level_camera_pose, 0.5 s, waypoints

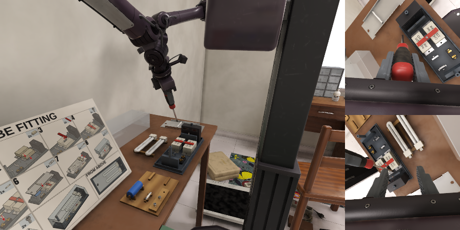R -60 182 883, 1 94 -33, -55 28 78, 49. L -7 210 760, 22 85 48, 36 39 -85, 29. Base. Camera 454, 1 35 94, 100 -2 0
R485546471501594467445528578049 L498553440522585548536539415029 B500500500

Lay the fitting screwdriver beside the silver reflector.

R469530453525581447421549538049 L482549435535544583547568444020
